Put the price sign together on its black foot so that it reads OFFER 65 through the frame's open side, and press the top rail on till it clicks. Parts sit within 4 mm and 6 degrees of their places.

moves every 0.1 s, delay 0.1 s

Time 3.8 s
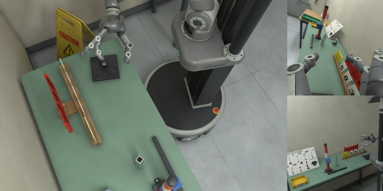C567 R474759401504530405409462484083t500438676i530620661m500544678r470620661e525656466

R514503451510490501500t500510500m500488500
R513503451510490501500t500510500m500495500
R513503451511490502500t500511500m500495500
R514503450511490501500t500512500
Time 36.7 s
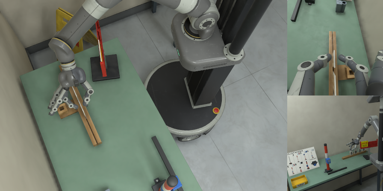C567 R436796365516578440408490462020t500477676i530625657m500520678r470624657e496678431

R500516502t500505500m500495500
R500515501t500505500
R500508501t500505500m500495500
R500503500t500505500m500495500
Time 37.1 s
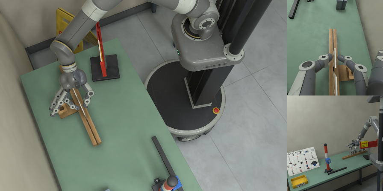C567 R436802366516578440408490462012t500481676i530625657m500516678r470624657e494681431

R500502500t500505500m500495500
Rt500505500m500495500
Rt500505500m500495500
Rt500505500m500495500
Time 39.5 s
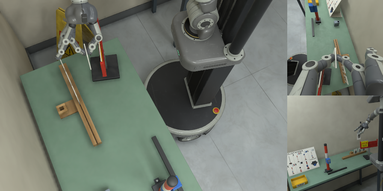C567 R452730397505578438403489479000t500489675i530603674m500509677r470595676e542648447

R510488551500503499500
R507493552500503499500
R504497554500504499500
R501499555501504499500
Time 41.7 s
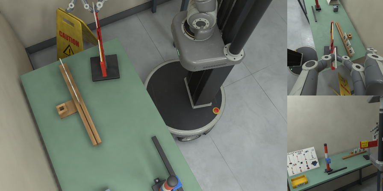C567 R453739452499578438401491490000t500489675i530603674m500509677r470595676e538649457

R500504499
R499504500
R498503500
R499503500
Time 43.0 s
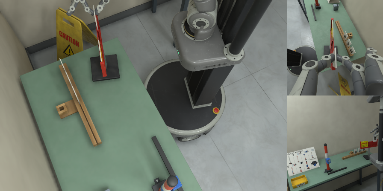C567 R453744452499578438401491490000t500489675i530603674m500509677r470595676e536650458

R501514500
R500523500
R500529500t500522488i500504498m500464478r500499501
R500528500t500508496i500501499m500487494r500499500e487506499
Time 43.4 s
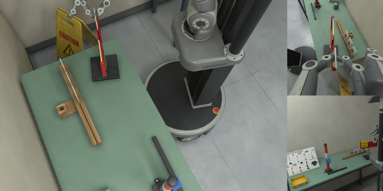C567 R453750452499578438401491490000t500489675i530603674m500509677r470595676e534651458

R500522500t500499500i500499500m500501500r500500499
R501513500t500498500i500499501m500502500r500501500
R501505500t500497500m500503500r500501500
Rt500496500m500503500
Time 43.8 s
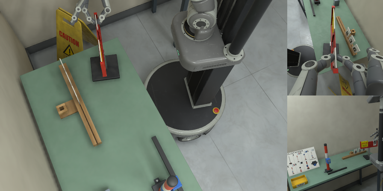C567 R453760452499578437401491490001t500487675i530603673m500512678r470595675e529653458

Rt500490500i500510493m500509500r500514493
Rt500492500i500511492r500517491
R500500500i500516488r500517490
R500499500t500497501i500512491r500515489
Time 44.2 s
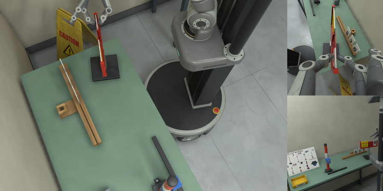C567 R453760452499578438401491490015t500480675i530610669m500518678r470606671e529653458

R500494500i500510492r500513490
R500487500i500506495r500510492
R498477498
R493472495t500501500i500502498
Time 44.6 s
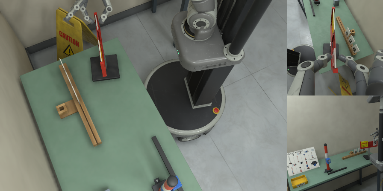C567 R453756452499578438401491490021t500477676i530623659m500521678r470623658e532652458

R481481487500498500500
R470496480500496500500r500501499
R463512475500494500500i500502498
R462522473499493500500i500503497
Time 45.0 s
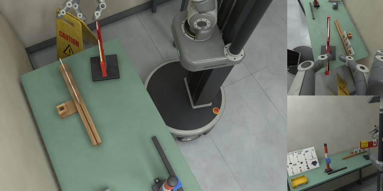C567 R446750446501579438401491487020t500478676i530622659m500521678r470624657e528653457

R463528474499494500500
R465532476500494501500t500499500
R467535477500493501500m500499500
R468537478500493501500
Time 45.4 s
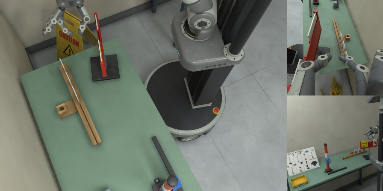C567 R429761435508578438403491476020t500478676i530622659m500521678r470625657e510664455

R469539480500494502500
R471540480500494502500
R474541482500495501500e468538492
R478540485500496501500
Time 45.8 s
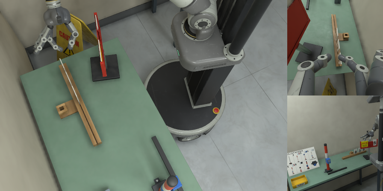C567 R415780424515578440407491465020t500477676i530622659m500520678r470625657e489684452

R485534490
R491527495500499502500
R496519498
R499512500
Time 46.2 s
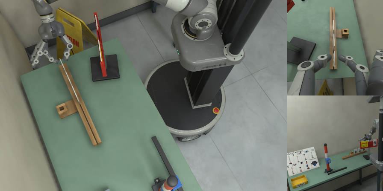C567 R409793421518578440408491461020t500477676i530622659m500520678r470625657e484693451

R500506501
R500503501
R500501500
hold
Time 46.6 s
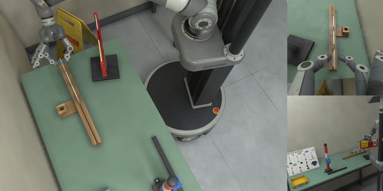C567 R408796420517578440408490461020t500477676i530622659m500520678r470625657e483694452

hold
hold
R500509501t500504500i500503498m500497500
R500516501500501500500t500505500m500496500
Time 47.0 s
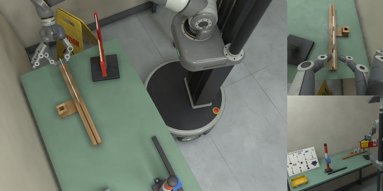C567 R408796420516578440408490461020t500477676i530622659m500520678r470625657e483694452

R500514500t500505500m500496500
R500507500t500505500m500496500
R501504500t500505500m500496500
Rt500505500m500496500
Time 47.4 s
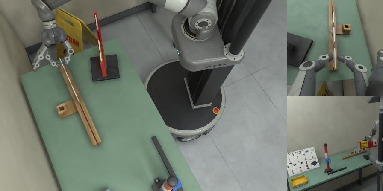C567 R408802421516578440408490462011t500482676i530624657m500516678r470625657e481697452

R500501500t500505500m500496500
Rt500505500m500496500
Rt500505500m500496500
Rt500505498i500499501m500492497r500499501
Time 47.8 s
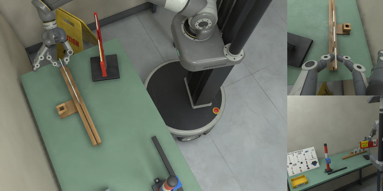C567 R408802420516578440408490462002t500487676i530625657m500512678r470625657e481697452

R500499500t500517491i500494505m500474486r500494505
R500494500t500527484i500493506m500459473r500493506
R500486500t500530481i500492506m500455468r500492506
R502474502i500492506m500455469r500492506
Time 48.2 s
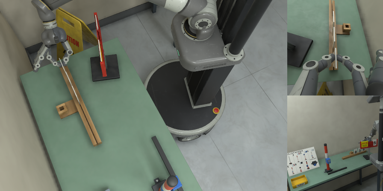C567 R408801421516578440408490462000t500490675i530620660m500510677r470621660e482696452

R503462505i500492506r500492506
R507455511500502499500t500529483i500492505r500492505
R512454517500503499500i500492505r500492505e520470503
R516453519499504500500i500492505r500492505e524468504
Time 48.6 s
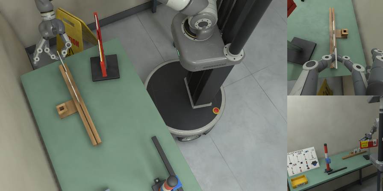C567 R410786423515579440407490464000t500490675i530611667m500510677r470611667e487687453

R519453518499505500500i500492505r500492505
R521454518500505499500i500492505r500492505
R522454517500505499500i500492504r500492504
R524455515500505499500
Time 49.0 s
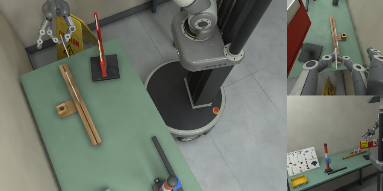C567 R419763432509578439405489472000t500490675i530601674m500510677r470601674e504669455

R526456514500505499500
R529456512500505499500i500497501r500497501
R531457509500505499500
R534459505500505499500
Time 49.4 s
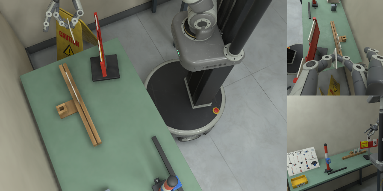C567 R431743438504578438402489481000t500490675i530595676m500510677r470595676e521656455

R537462502500505499500
R539469498500504499500
R540478494500503499500
R533495491500502499500
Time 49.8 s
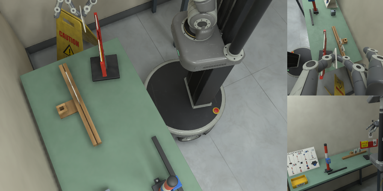C567 R445729439499578438401489488000t500490675i530594676m500510677r470594676e537649454

R523511492
R511522495
R503525498
R500519499
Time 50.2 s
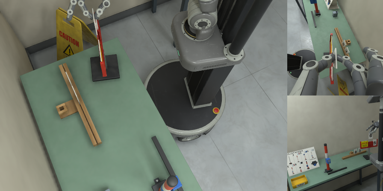C567 R456732436498578438401490490000t500490675i530594676m500510677r470594676e547647453

R500512500
R501506501
R500503500
R500501500
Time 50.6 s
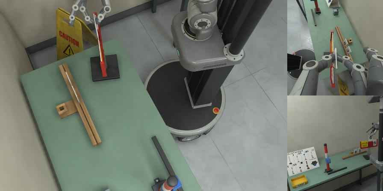C567 R456738436499578438401490490000t500490675i530594676m500510677r470594676e545647453

hold
hold
hold
R501501499
R502502498500501500500
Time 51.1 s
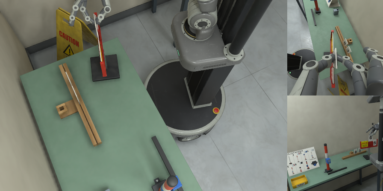C567 R456739436499578438401490490000t500490675i530594676m500510677r470594676e545647453

R502503499
R501503500
R500504500
R500504500
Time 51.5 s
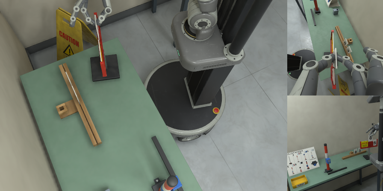C567 R457740435498578438401490491000t500490675i530594676m500510677r470594676e546647453

R499503500
R499503500
R499504500t500528483m500454468
R500504500
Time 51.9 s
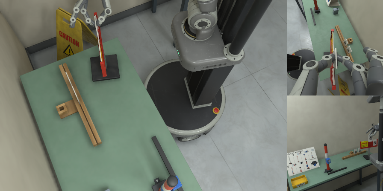C567 R456742435498578438401490490000t500490675i530594676m500510677r470594676e544647453

R500505500
R500505500
R500503500
hold
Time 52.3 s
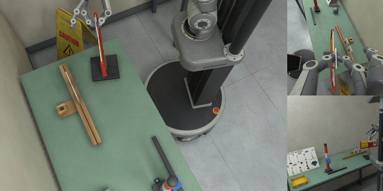C567 R456744435498578438401490490000t500490675i530594676m500510677r470594676e544647453

hold
R500505500
R500513500
R500523500
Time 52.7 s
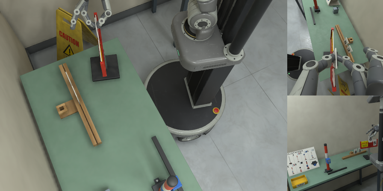C567 R456745435498578438401490491000t500490675i530594676m500510677r470594676e543648453

R500530500
R501529500
R500522500
R501512501500500501500
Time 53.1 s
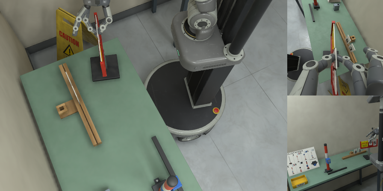C567 R457758435499578438401490490000t500490675i530594676m500510677r470594676e536650454

R500505501
hold
hold
hold
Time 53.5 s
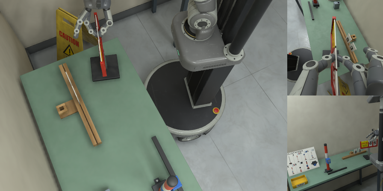C567 R456760435498578438401489490000t500490675i530594676m500510677r470594676e536650454

Rt500518490i500502499m500459473r500502499
Rt500500502i500510495m500484494r500510495
Rt500462511i500520489m500530509r500517491
Rt500429505i500520488m500563507r500522487
Rt500427499i500519487m500577501r500517489
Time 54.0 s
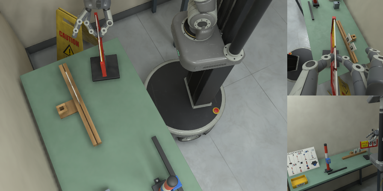C567 R456760435498578438401489490003t500484678i530603672m500510678r470603672e536650454

Rt500447492i500513490r500514489
Rt500472492i500509493m500530492r500509493
Rt500488496
Rt500493497
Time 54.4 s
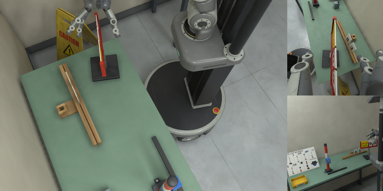C567 R456760435498578438401489490148t500414679i530623658m500585680r470622659e536650454

R500497500t500505498m500493499
R500491500t500510499m500489500
R502481498m500489500
R504470494500501500500t500509499m500490499
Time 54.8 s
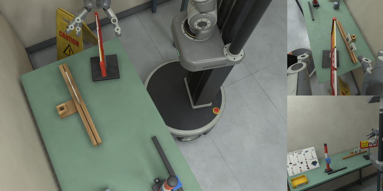C567 R456758435498578438401489490144t500415677i530625657m500583679r470625657e537649454

R509467485501504500500t500508499m500490499
R518473471502507500500t500507499m500489499
R525483460503512500500t500506500m500488500
R529492455504518499500t500506500m500487500
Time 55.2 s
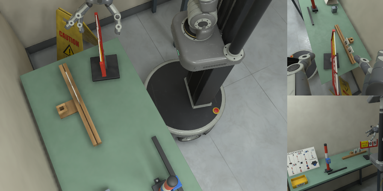C567 R462745426492580440401489499119t500426676i530625657m500568678r470625657e558645451

R529499457504521499500t500507500m500487500
R525503462504521499500t500508500m500487500
R521505466505521498500t500509500m500487499
R518505472504518498500t500509500m500488494
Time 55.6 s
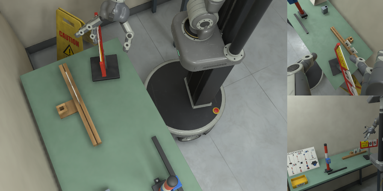C567 R474745408476584451405490529097t500433676i530625657m500553678r470625657e581645451

R515505477503514499500t500510500m500488489
R513506481502513499500t500510500m500487484
R511506482502512498500t500510500m500489488e508501506
R512506481503512498500t500510500m500491493e500500515
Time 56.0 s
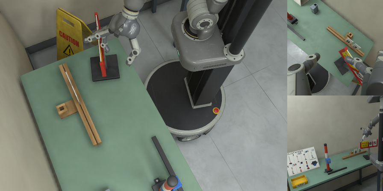C567 R479747399469586460413490548073t500441676i530625657m500538667r470625657e588646449

R513506478503513498500t500511494m500497498e499500509
R514507476502515498500t500512489m500497499e501500496
R515508475502516497500t500512485e502500487
R515509475502517497500t500513486
